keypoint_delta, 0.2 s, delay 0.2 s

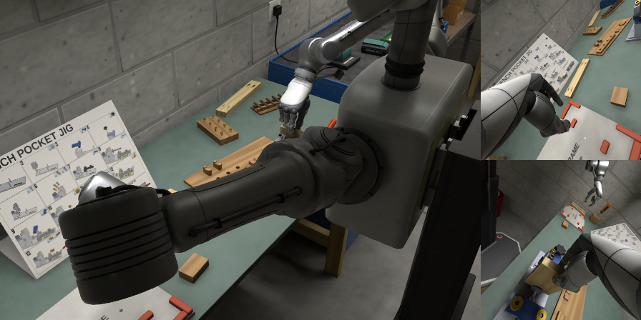R 154 790 1224, -1 100 -2, -61 -2 -79, 5, tips 16 36 134, 17 65 135, 7 49 68, -11 46 60. L -253 749 744, 0 100 0, 37 0 -93, 20, tips 14 -26 134, 17 -76 135, 7 -47 80, -11 -43 71. Base. Camera 1806, 0 59 81, 100 0 0

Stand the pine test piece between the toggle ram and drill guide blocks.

R500517499497499497503499505t501519494i503481493m500500500r500500500 L500500500499500504502500496t501499500i500501500m500500500r500500500 B500500500
